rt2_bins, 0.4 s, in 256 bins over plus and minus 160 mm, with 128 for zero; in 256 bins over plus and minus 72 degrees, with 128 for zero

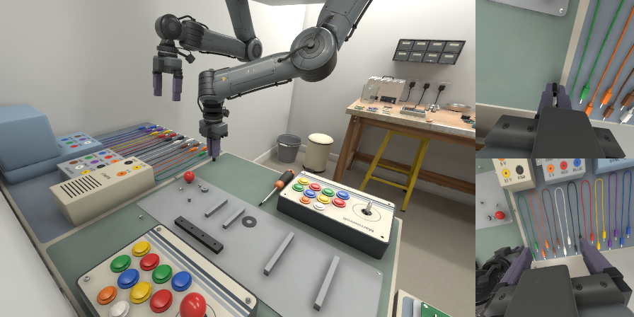R 275 -290 223, 17 0 -99, 0 -100 0, 94. L 222 -118 30, 0 0 -100, 0 -100 0, 12. Base. Camera 750 375 400, -71 -51 -48, -60 80 4

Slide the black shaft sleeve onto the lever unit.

0 128 128 128 128 128 128 0 130 195 149 128 128 128 233 128 128 128
